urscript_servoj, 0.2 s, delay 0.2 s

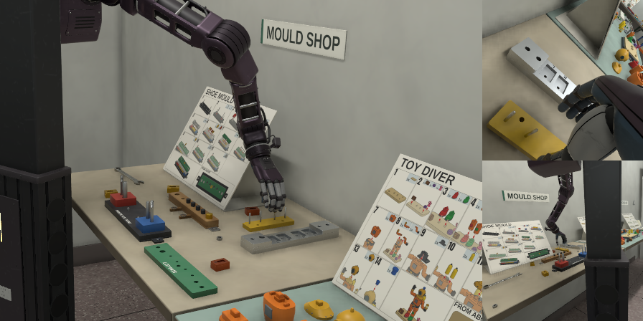R joints 22 69 -77 77 45 -65 153, 234 -523 60, 0 0 -100, -50 -87 0, 54, tips 12 6 105, 18 72 105, 3 73 105, -10 74 102, -23 75 91. Torso joints 853. Base. Camera -1144 -1226 594, 84 48 -27, 51 -86 4
servoj([0.3755, 1.1977, -1.3489, 1.3451, 0.7909, -1.1389, 2.6692])
rq_move(85)
set_thumb([0.012, 0.006, 0.105])
set_index([0.018, 0.072, 0.105])
set_middle([0.003, 0.073, 0.105])
set_ring([-0.010, 0.074, 0.102])
set_little([-0.023, 0.075, 0.091])
set_torso([0.853])
set_base([0.000, 0.000, 0.0000])

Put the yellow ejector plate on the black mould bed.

servoj([0.3519, 1.1082, -1.3532, 1.2083, 0.7668, -1.0819, 2.6542])
rq_move(84)
set_index([0.017, 0.072, 0.105])
set_little([-0.023, 0.075, 0.092])
set_base([0.000, 0.000, 0.0003])
